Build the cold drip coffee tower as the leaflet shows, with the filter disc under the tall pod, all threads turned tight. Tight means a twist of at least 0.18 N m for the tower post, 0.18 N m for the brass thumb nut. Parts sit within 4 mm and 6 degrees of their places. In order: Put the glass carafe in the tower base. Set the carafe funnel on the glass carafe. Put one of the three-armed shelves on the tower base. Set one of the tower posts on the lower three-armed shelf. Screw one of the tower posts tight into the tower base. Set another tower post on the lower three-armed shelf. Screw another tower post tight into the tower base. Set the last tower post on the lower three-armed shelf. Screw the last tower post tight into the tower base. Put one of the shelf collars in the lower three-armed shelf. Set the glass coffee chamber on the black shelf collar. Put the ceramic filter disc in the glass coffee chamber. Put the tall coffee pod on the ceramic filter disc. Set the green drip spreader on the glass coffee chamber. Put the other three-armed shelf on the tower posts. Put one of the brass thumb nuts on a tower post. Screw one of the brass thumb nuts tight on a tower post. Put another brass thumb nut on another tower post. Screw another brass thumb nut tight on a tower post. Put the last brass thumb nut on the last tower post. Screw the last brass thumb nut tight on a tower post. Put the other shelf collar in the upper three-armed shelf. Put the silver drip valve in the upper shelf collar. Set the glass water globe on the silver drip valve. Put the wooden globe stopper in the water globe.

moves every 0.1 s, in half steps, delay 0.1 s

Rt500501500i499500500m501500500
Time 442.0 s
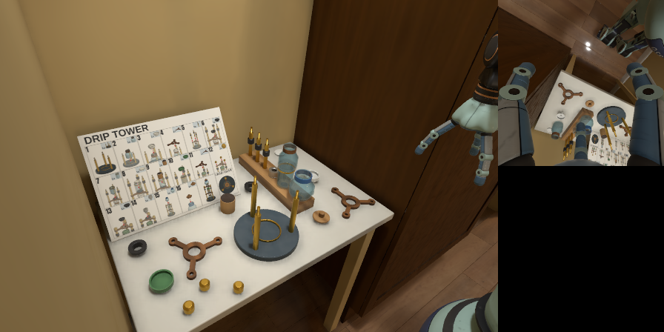C534 R631591401500600500415500448142t500418647i571541647m429541647e611480332

R494492491t500512500i490494500m510494500
R484482478
R480478473t500510499i491495499m509495499
R483480476t500507499i491495499m509495499
R489488487t500506500i490495500m510495500
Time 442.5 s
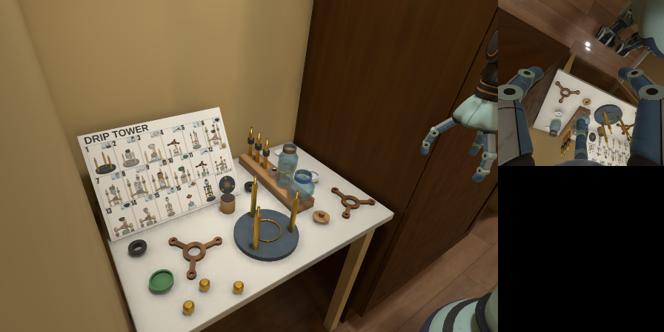C534 R627587396500600501415500448122t500431647i559534647m441534647e610479326

R495496497t500505500i490494500m510494500
Rt500506500i489494500m511494500
Rt500507500i490494500m510494500
Rt500508500i490494500m510494500
Rt500508500i496497500m504497500
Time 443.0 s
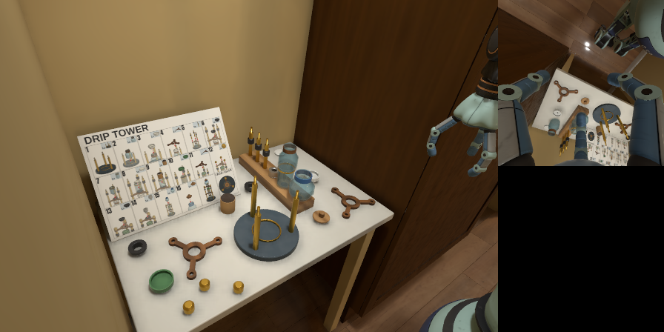C534 R626586395500600501415500448088t500442647i543525647m457525647e609478323

Rt500509500i496497500m504497500 B501500501
Rt500509500i496498500m504498500 B509499510
R500500500t500509500 B522497525
Rt500508499i488493498m512493498 B536495540
Rt500504500i499499500m501500500 B548494553
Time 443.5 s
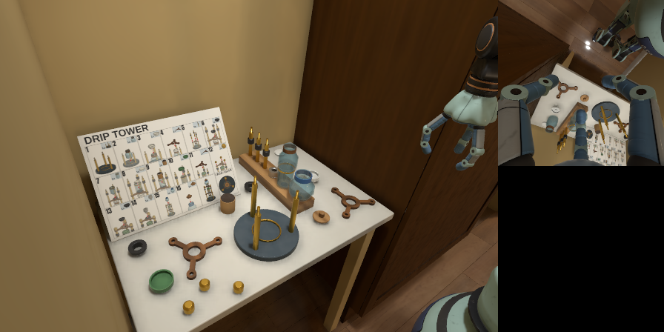C534 R620586401500600501418500443072t500455646i537522647m463522647e607478327

Rt500510499i489493498m511494498 B555494561
Rt500499501i505503501m495503501 B557494565
B557494564
B552495558
B543495548
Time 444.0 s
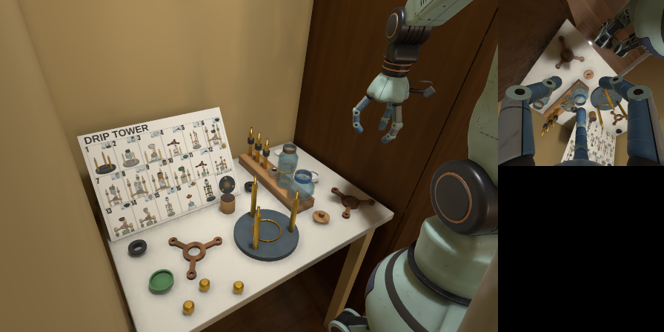C534 R582587430500600500435500424068t500457647i536521647m464521647e587478356

B530496534
B515498518
hold
hold
hold
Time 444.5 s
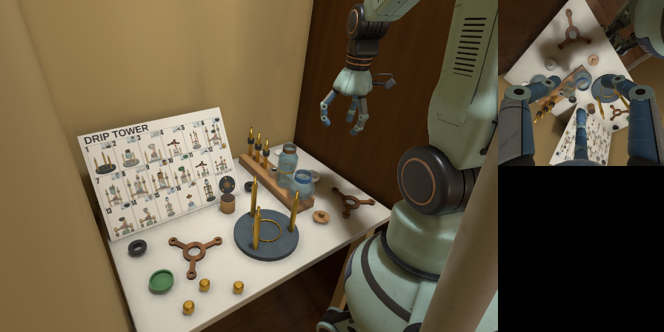C534 R570587435500600500440500420070t500457647i537521647m463522647e581478362

hold
hold
hold
hold
hold
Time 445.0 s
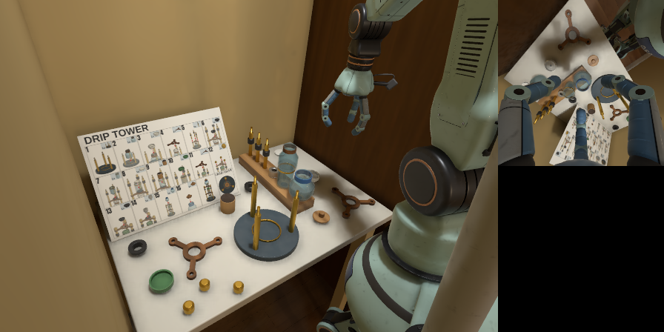C534 R571586435500600500440500420070t500457647i537521647m463522647e581478362

R501512498e500512500
R501530498e498530499
R504542498e498546499
R503546500500500500500e497548500
R499546502e499546502
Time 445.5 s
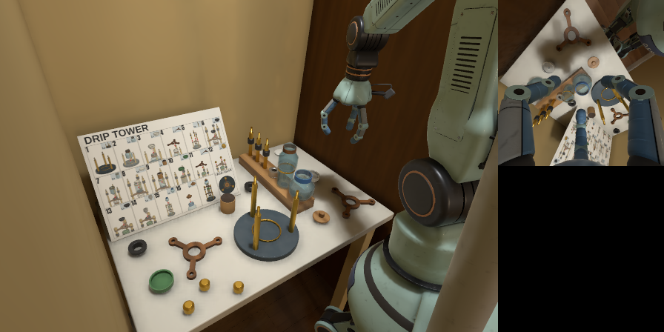C534 R571595435500600500440500420070t500457647i537521647m463522647e580486362

R496542502e498544499
R497536500e499542494
R499526502e500540490
hold
hold
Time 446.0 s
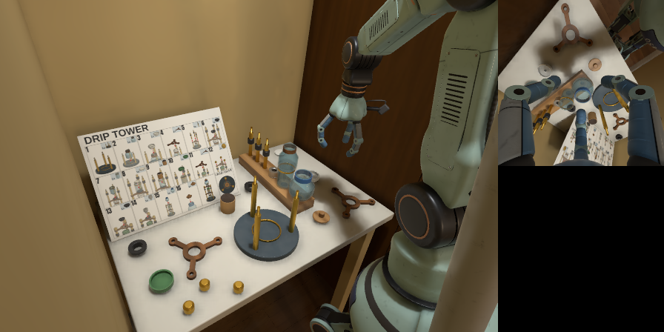C534 R571604435500600500440500420070t500457647i537521647m463522647e580496361

hold
R500504500500500500500
hold
R498502503
R490508525
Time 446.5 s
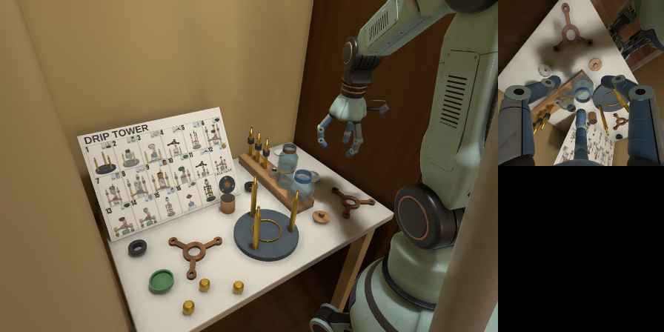C534 R571604435500600500440500420070t500457647i537521647m463522647e580496361

R479518549
R470530572500500503500
R463538589
R458540596
R457540597
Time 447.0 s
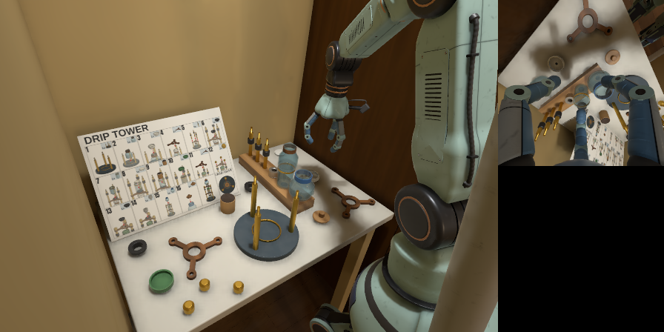C534 R563610453499600500440499420070t500457647i537521647m463522647e577500378

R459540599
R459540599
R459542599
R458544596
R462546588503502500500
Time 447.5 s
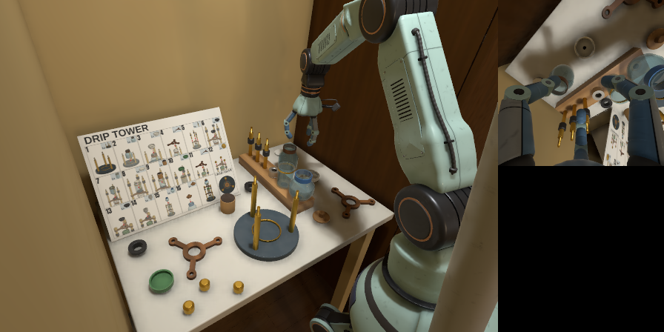C534 R551622482499600500440499420070t500457647i537521647m463522647e569519408

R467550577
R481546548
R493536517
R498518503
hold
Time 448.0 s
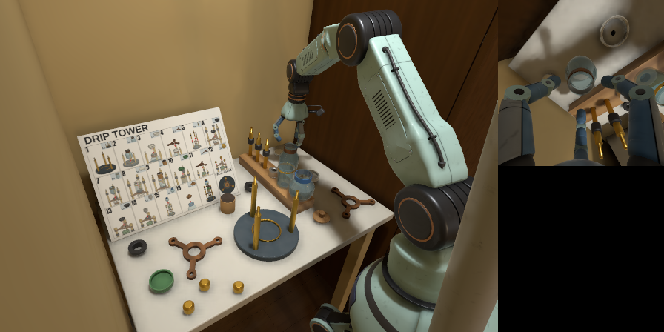C534 R546633493500600500439500421070t500457647i537521647m463522647e566530418

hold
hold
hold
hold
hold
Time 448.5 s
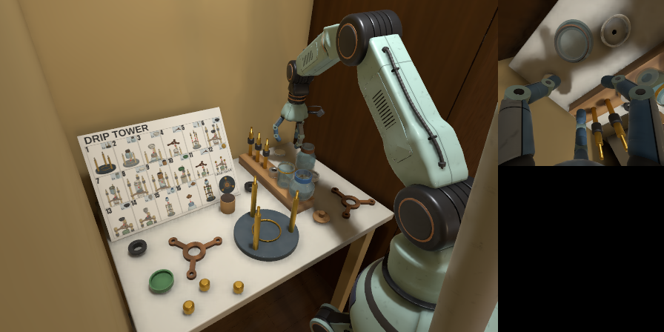C534 R546633493499600501439500421070t500457647i537521647m463522647e566530418

R517486500
R536472501
R559478503
R573496505497502500500
R551518504
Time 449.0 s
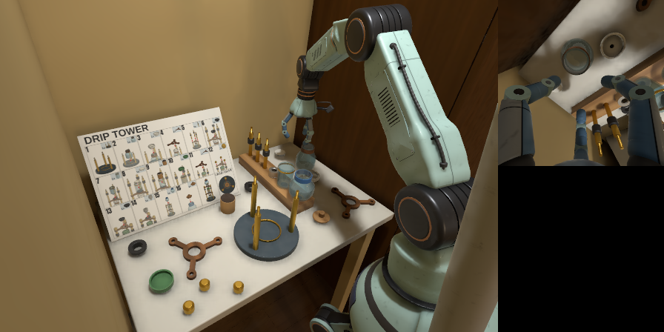C534 R555629494499600501439500421070t500457647i537521647m463522647e569527417

R518530503
R500522500501500498500
hold
hold
hold
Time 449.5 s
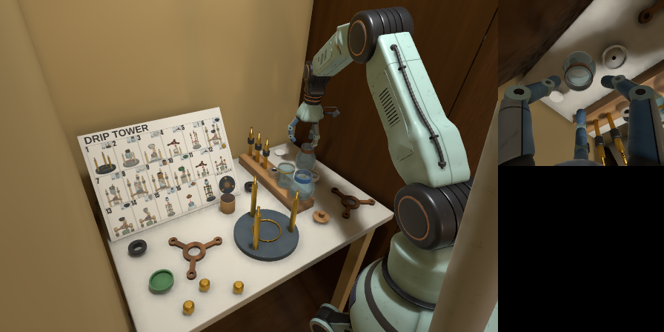C534 R560633494499600500438500421070t500457647i537521647m463522647e572528419

hold
R504482501
R509470501500498500500
R516484502500496500500
R519508501500496500500
R513518502
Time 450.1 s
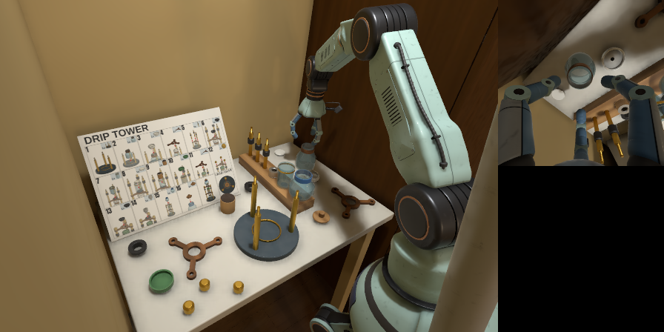C534 R562629494499600500440500420070t500457647i537521647m463522647e573527418

R504520501
R501512498
R500504500
hold
hold
hold
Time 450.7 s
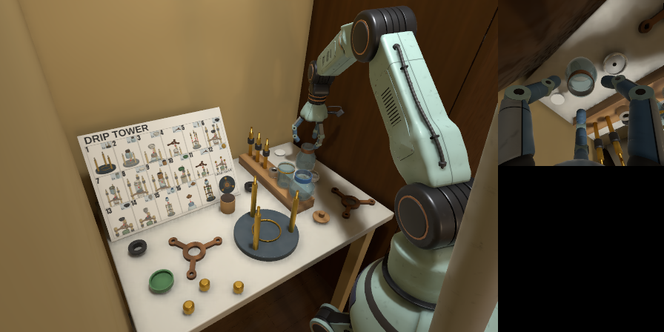C534 R563633495499600500440500420070t500457647i537521647m463522647e573528419

R500520500t500506500i495497500m504497500
R500540500
R500542500t500506500m504497500
R500530500t500506500i495497500m505497500
R501516498t500506500i495497500m505498500
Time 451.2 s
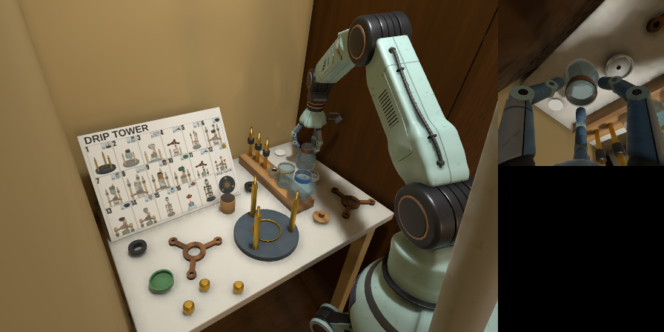C534 R563640495499600500440500420060t500463647i533519647m467519647e573531422

Rt500506500i495497500m505498500
R500500500t500506500i495497500m505497500
Rt500501500i495497500m505497500
Rt500503499i498499499m502499499
Rt500510497i489494496m511493496
Rt500518493i480489491m520488491
Rt500522491i475486488m525485488
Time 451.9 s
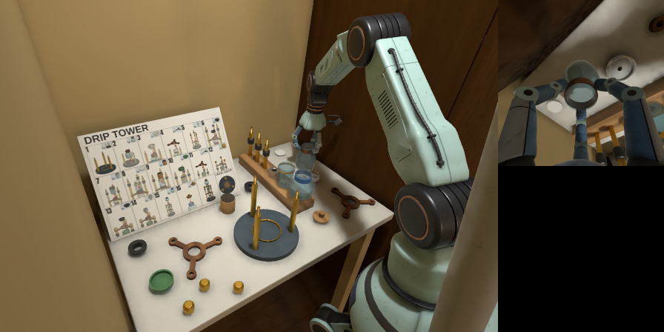C534 R563641495499600500440500420047t500469647i527516647m472517647e573531422

R498494499m525485488
R497470493t500520492i476485488
R492442484500502500500
R481422462500506500500
R469414436500508500500
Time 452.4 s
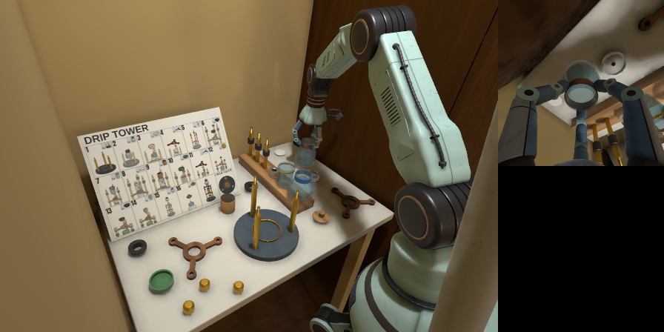C534 R562633492499600501439500421045t500471646i526515646m473517647e573528419

R462414423500508500500
R461422418498508499500
R458428411497508500500
R455438409497508500500
R451448403497508500500
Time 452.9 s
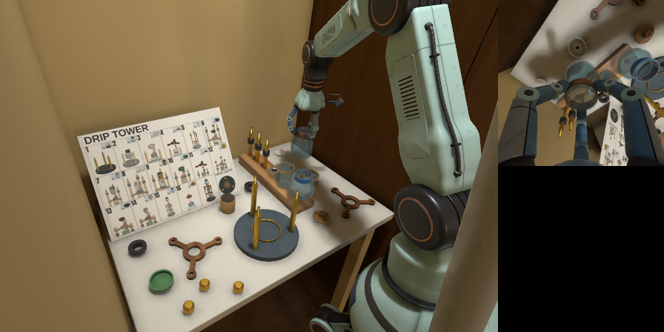C534 R552612470499600501433500426045t500471646i526515646m473517646e571510397

R449458397498506499500
R448470394498504499500
R448482394497504500500
R448498391
R450514391
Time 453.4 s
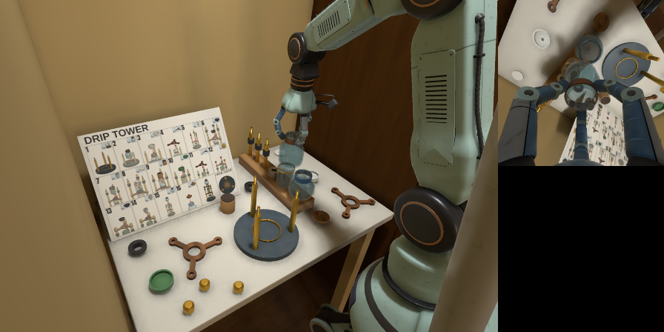C534 R538603441499600501429500429045t500471646i526515646m473517646e573500375

R455534394499498502500
R459552399499494502500
R462564406497490500500
R464572413497486500500
R464582423497482500500
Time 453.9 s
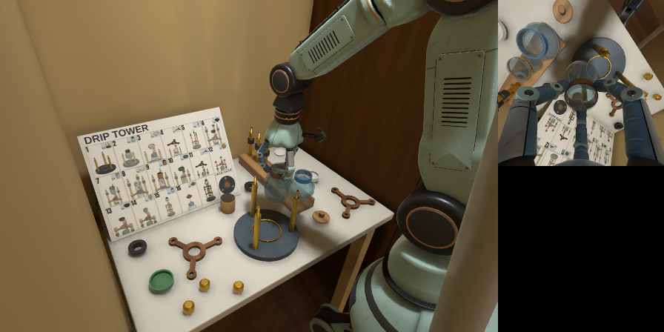C534 R526616414500600501433500426045t500471646i526515646m473517646e575498366

R470582439499482502500m524484488
R481568464499488502500
R492548484499494502500
R498524496
hold
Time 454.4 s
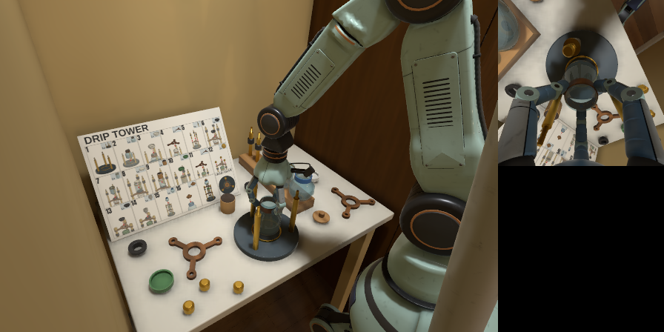C534 R521634403499600500442500419045t500471646i526515646m473517646e564502372

R500500500
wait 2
R500500500
R501502498
R501506498
R500508497
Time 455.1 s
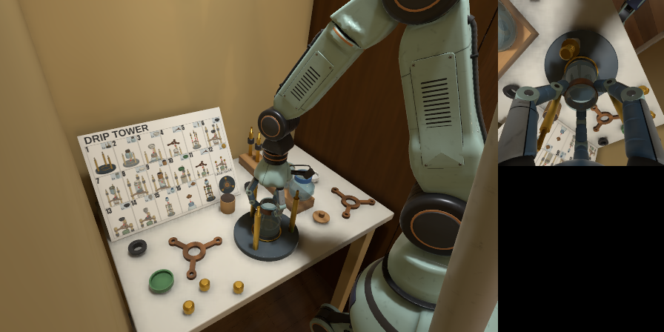C534 R521634403499600500442499419045t500471646i526515646m473517646e564502372

R498508499
R500508500
R500508500
R500508500
R500506500
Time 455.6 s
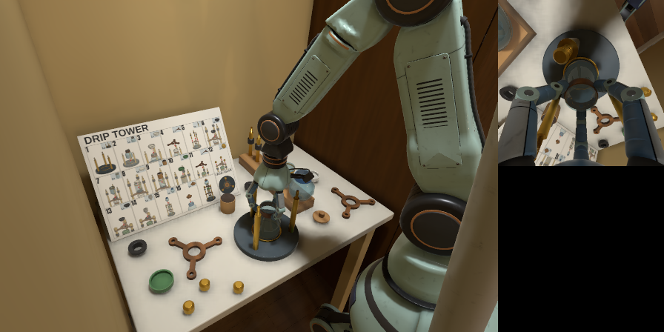C534 R521637402499600500442499419045t500471646i526515646m473517646e562503374

hold
hold
R500500500
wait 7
Rt500514495i483490493m518488493
Rt500504499i495497499m505496499
R501502498t500499500i501501500m499501500
Rt500497500i503502500m497502500
Rt500495500i505503500m496502500
Rt500484500i514508500m487507500
Rt500486500i511506500m489506500
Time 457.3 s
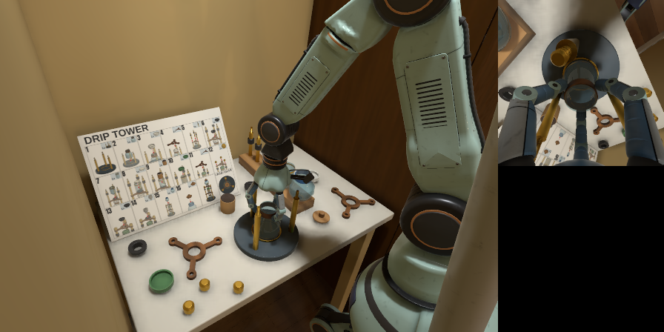C534 R521637402499600500442499419052t500467647i529517647m469518647e562503374

Rt500491500m493504500
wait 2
Rm500499500
hold
R502494501
R502470504
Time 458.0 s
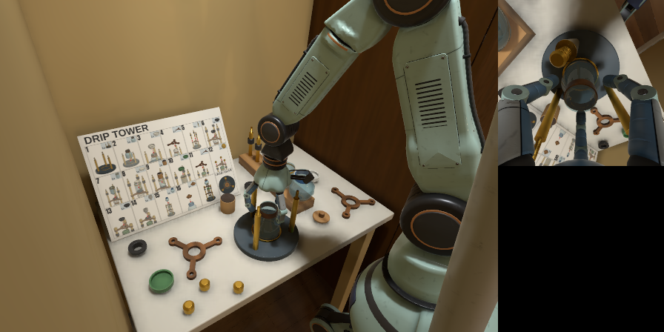C534 R521638402499600500442499419076t500454647i539523647m460523647e562504374

R506442509
R519422526500504500500
R533418546498506499500
R544432569497508500500
R550452585497510500500
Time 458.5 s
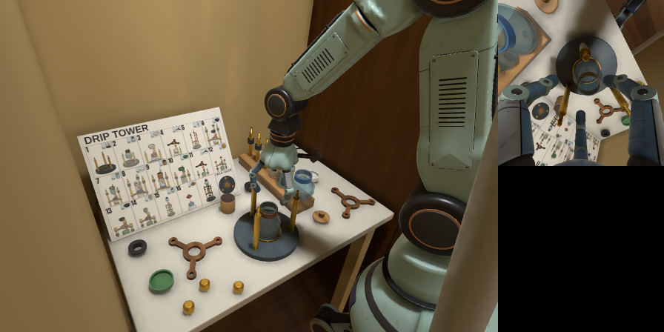C534 R525622408499600500440499420076t500454647i540523647m460523647e573499367

R556478594
R560502595
R563518597502496497500
R563528594502494497500
R564534593501494498500
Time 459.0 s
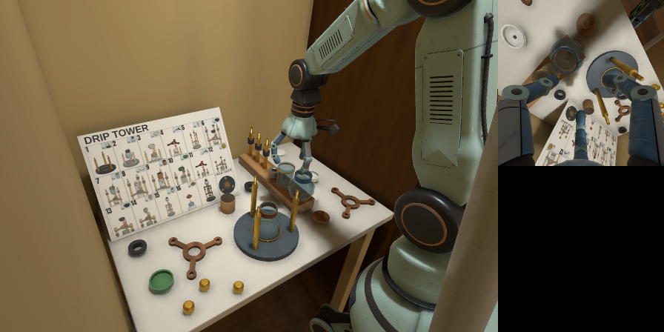C534 R540617433498600498437497422076t500454647i540523647m460523647e573500374

R561540590501494498500
R559550589504496498500
R555558584
R552566582
R547574575
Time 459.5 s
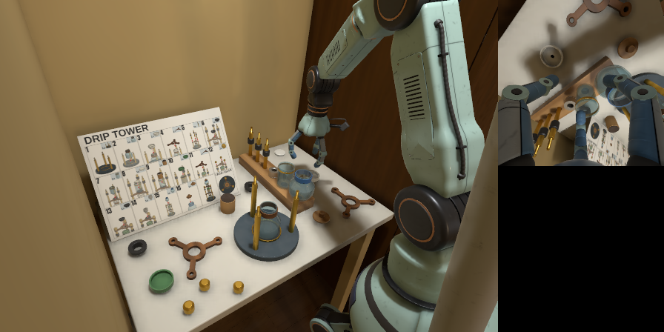C534 R557628457499600499440498420076t500454647i540523647m460523647e571509394

R539580562504500498500
R529580548
R517564527
R507546510
R502524501
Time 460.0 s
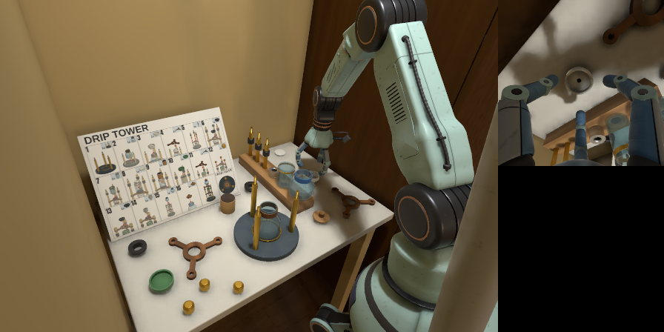C534 R566647472500600500440500420076t500454647i540523647m460523647e572522413

hold
hold
hold
hold
R497518500t500505500i496497500m505498500
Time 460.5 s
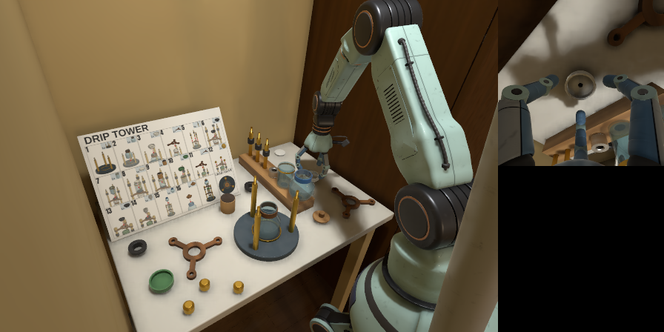C534 R566650473500600501440500420076t500454647i540523647m460523647e572523414

R497534500
R499534502t500505500i496497500m505498500
R500524500t500505500i496498500m505497500
R500512500t500506500i495498500m505497500
Rt500506500i495498500m505497500
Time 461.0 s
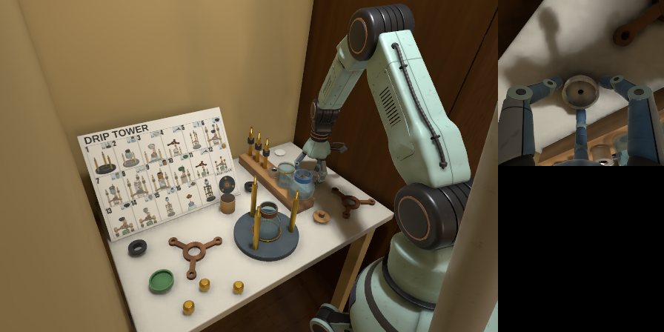C534 R566657473500600500440500420063t500460647i535520647m466520647e571527418

Rt500506500i496497500m505497500
Rt500506500i496497500m505497500
Rt500501500i496497500m501499500
Rt500504499i497498499m504497499
Rt500508497i492495497m510494496
Rt500513496i487493495m515491494
Rt500513496i486492495m516490494
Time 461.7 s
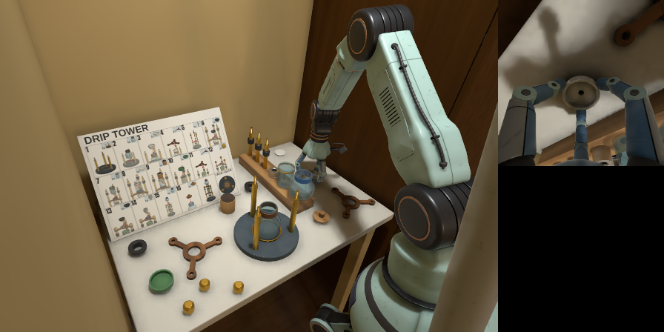C534 R566657473500600501440500420053t500466647i530517646m470518647e571527418

Rm515490495
R500494500m514490495
R496468495
R491438489
R475414473500502500500
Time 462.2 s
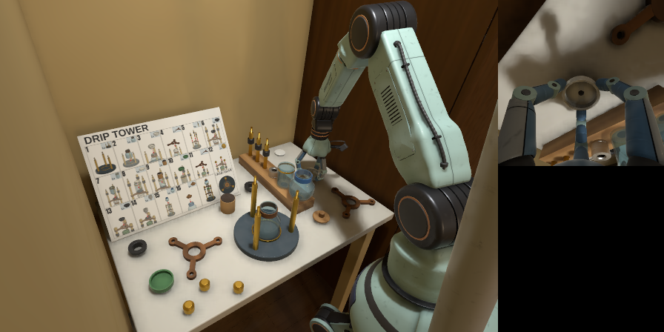C534 R565650472500600501440500420052t500466647i529517646m470518647e571523414

R460402456499504502500
R450404442
R446410434
R440420425
R439432417
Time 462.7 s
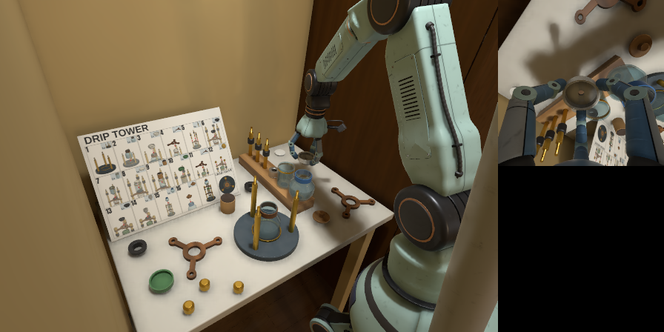C534 R553627458499600501439500421052t500466647i529517646m470518647e570510396

R439450407498498499500
R436464397500496500500
R438480394499496502500
R440492391497496500500
R442504389497496500500
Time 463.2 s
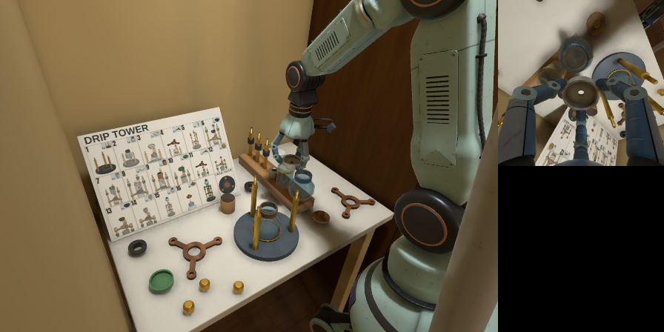C534 R537617431499600502441501419052t500466647i529517646m470518647e572500374

R440514391
R443526398497498500500
R448538411
R465542443
R484540474
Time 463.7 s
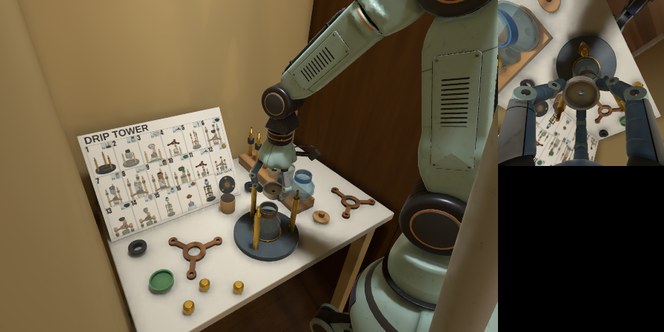C534 R522623404500600501442501418052t500466647i529517646m470518647e572499367

R494524491
hold
R500500500499500502500
R500500500
hold
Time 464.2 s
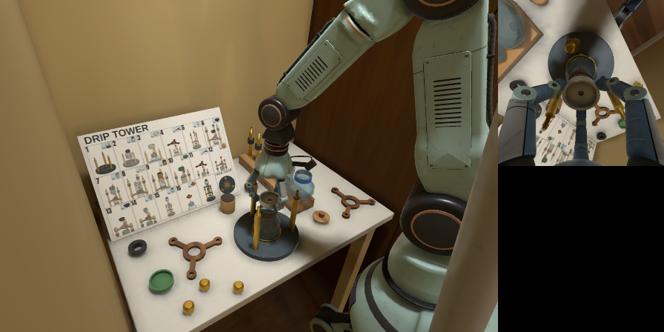C534 R521628402499600500442500418052t500466647i529517646m470518647e569500369

hold
R500502500
R500504500
R499506502
R499508502
R500510500
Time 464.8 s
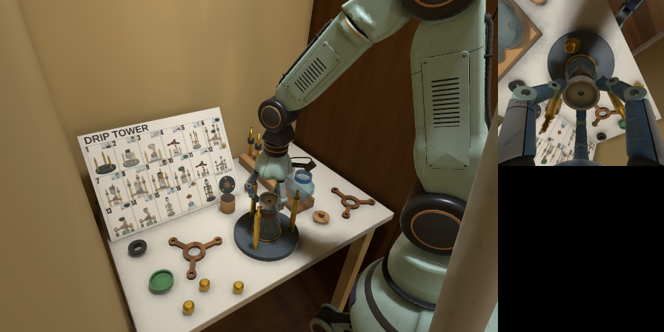C534 R521629403499600500442500418052t500466647i529517646m470518647e568501370

R501510498
R500508500m513489495
R500510500
R500510500
R500510500
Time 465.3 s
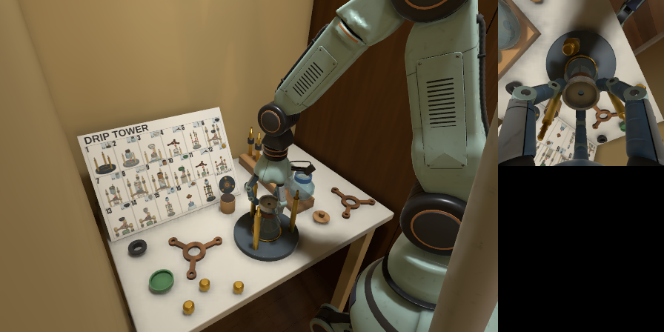C534 R521632402499600500442500418052t500466647i529517646m470517647e566501371

R500506500
hold
R500502500
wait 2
Rt500506498i493496498m507495498
Rt500501500i499500500m501500500
Rt500498500i502501500m498501500
Rt500496500i504502500m497502500
Rt500489500i509505500m491505500
Rt500486500i512506500m489506500
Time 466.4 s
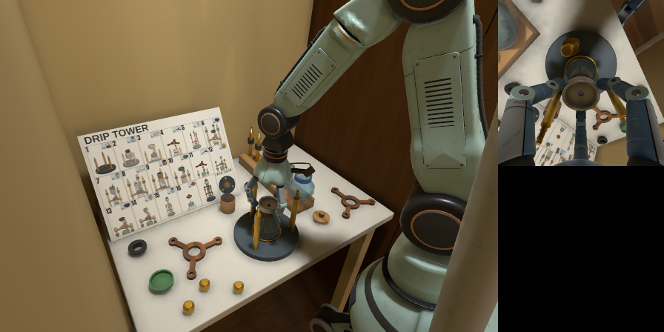C534 R521633403499600500442500418059t500463647i532519646m467519647e565502371

Rt500490500i509505500m492505500
Rt500496500
Ri501501500
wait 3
R497486500
R494460501500498500500
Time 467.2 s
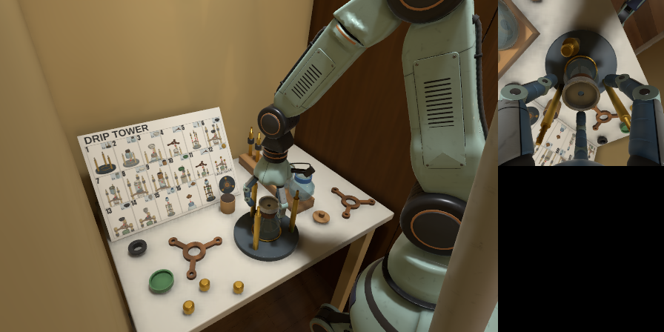C534 R521633403499600500442500418081t500452647i541524646m458524647e565502372

R476440500500494500500
R448430500498490499500
R422442496497486498500
R406472487498482499500
R401506476500482500500
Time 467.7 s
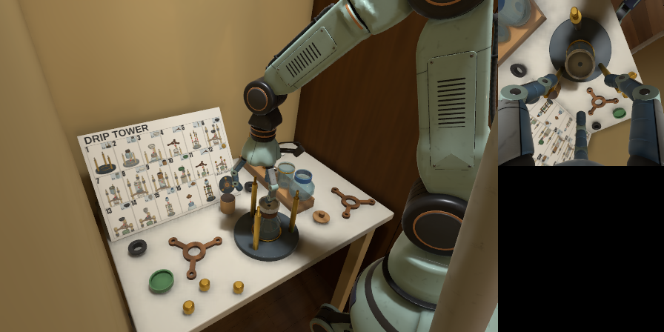C534 R510618402500600499448499415081t500452647i541524646m458524647e568500368

R408538466500486500500
R416558462500488500500
R422570461500488503500
R428578460499490504500
R434582462500492503500
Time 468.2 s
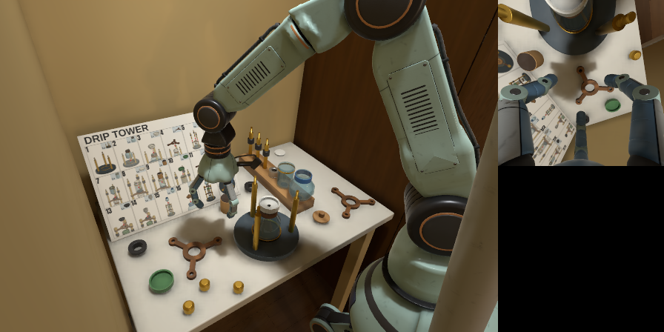C534 R486628393501600500461500408081t500452647i541524646m458524647e548509372

R440584467500492503500
R451588472500494503500
R470576481500496503500
R489554492
R497534498
